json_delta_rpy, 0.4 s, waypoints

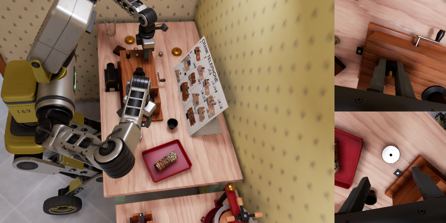R 337 -122 881, 0 1 -100, -78 62 1, 75. L 403 233 867, 0 0 -100, 9 -100 0, 16. Base. Camera 260 -723 1844, 17 54 -83, 98 -15 10

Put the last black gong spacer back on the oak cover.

{"right": {"position": {"x": 0.5, "y": 0.7, "z": 0.3}}, "left": {"position": {"x": 0.0, "y": 0.0, "z": -1.0}, "grip": 0.30}}
